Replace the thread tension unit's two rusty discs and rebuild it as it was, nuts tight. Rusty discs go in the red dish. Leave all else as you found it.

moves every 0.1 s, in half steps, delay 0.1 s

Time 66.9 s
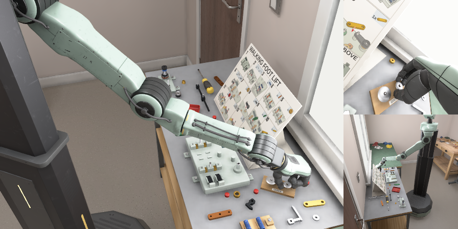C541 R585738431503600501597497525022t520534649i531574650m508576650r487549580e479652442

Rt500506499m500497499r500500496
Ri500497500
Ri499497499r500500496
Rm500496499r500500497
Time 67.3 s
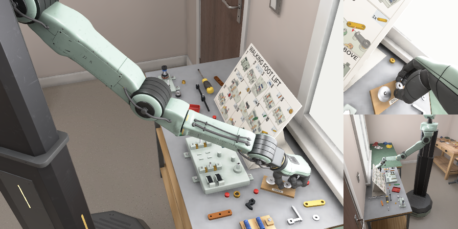C541 R585738431503600501597497525020t520535649i531575650m508575650r487549576e479652442

Rr500500497
hold
R500492500r500501498
R500472500
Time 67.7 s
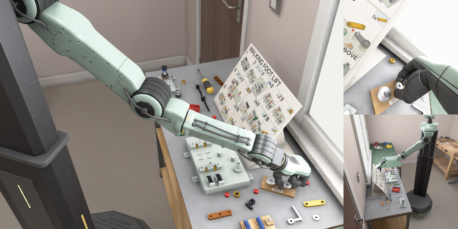C541 R585738431503600501597497525020t519535649i530574650m508575650r487549573e478653442

R500452500
R498438499
R497432501
R495432502499500502500
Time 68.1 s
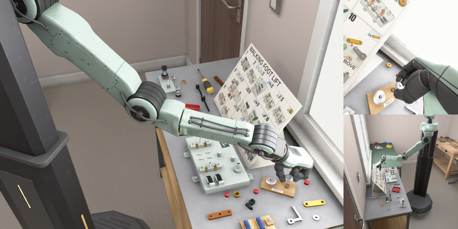C541 R585725431503600501597497525020t519535649i530574650m508574650r487550572e474657444

R481440503
R462450504
R439466508502498501500
R418482511
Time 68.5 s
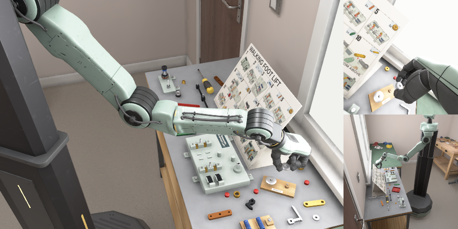C541 R577714432503600501597497525020t519535649i530574650m508574650r487550572e466664446

R404496516500496500500
R394502523
R392504535501498503500
R396502556501498503500
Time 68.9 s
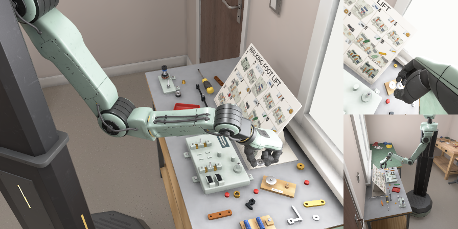C541 R555713437504600500596496526020t519535649i530574650m508574650r487550572e446676451

R406502575501496503500
R422502594501494503500
R437502606501492503500
R447502612501492503500
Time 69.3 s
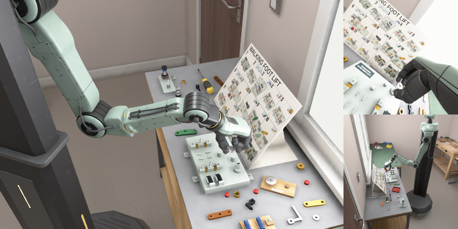C541 R537713457503600501595497530020t519535649i530574650m508574650r487550572e428683460

R451504614501492503500
R453502613502494501500
R453500613502494501500
R451500614502494501500
